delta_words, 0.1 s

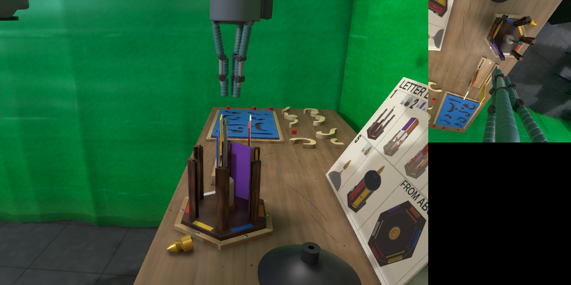R 38 133 697, -2 100 1, -37 0 -93, 16. Base. Camera 383, 0 34 94, 100 0 0

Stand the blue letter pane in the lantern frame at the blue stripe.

R left 10 down 4 away 22 cw 23 B500500500
